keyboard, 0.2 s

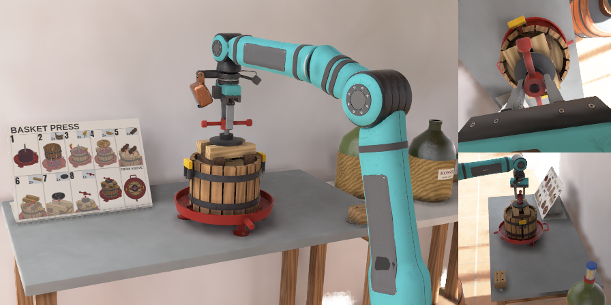R 6 355 1683, 0 100 0, 30 0 -96, 38. Base. Camera 660, 1 26 97, 100 -4 0

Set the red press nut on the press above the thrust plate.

> e22 x10
